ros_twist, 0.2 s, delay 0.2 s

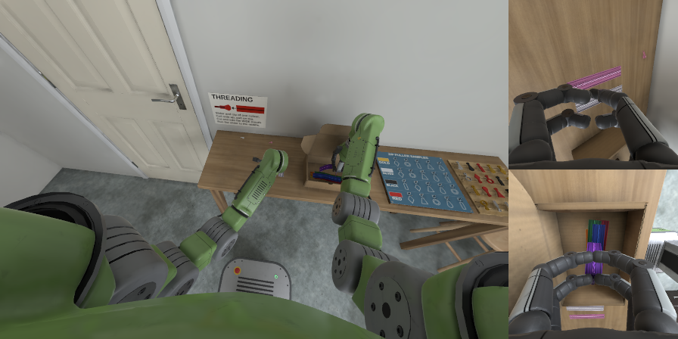R 594 -316 91, -1 1 -100, -100 1 1, 0, tips 18 -6 132, 18 5 132, -18 9 131, -18 -9 131. L 584 -18 54, 50 0 -86, 85 -18 50, 0, tips 0 0 147, 18 -11 108, -18 -11 109, -18 12 109. Base. Camera 104 7 748, 54 7 -84, 13 -99 0

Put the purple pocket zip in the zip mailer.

right_twist: {linear: {x: -0.001, y: 0.000, z: -0.094}, angular: {x: 0.00, y: 0.00, z: 0.00}}
right_gripper: {position: 0.000}
right_thumb: {thumb_x: 0.000, thumb_y: 0.000, thumb_z: 0.000}
right_index: {index_x: 0.000, index_y: 0.000, index_z: 0.000}
right_middle: {middle_x: 0.000, middle_y: 0.000, middle_z: 0.000}
right_ring: {ring_x: 0.000, ring_y: 0.000, ring_z: 0.000}
left_twist: {linear: {x: -0.001, y: 0.002, z: 0.001}, angular: {x: 0.00, y: 0.00, z: 0.00}}
left_gripper: {position: 0.000}
left_thumb: {thumb_x: 0.000, thumb_y: 0.000, thumb_z: 0.000}
left_index: {index_x: 0.000, index_y: 0.000, index_z: 0.000}
left_middle: {middle_x: 0.000, middle_y: 0.000, middle_z: 0.000}
left_ring: {ring_x: 0.000, ring_y: 0.000, ring_z: 0.000}
cmd_vel: {linear: {x: 0.000, y: 0.000}, angular: {z: 0.00}}
